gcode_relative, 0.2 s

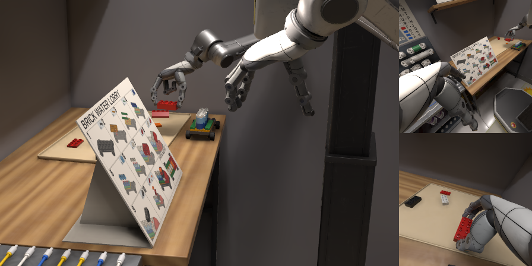R 472 -288 117, 2 36 -93, 100 -4 0, 57, tips 12 12 134, 25 85 135, 7 85 135, -11 47 60. L 30 500 345, -7 -33 -94, -98 19 0, 104, tips 9 10 133, 25 -112 135, 6 -113 135, -11 -113 131. Base. Camera -87 1430 578, 24 -92 -30, -97 -26 2

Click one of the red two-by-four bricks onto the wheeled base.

T1 G91 G1 X-35.8 Y-40.3 Z4.7 A0.0 B0.1 C3.5 S42.4
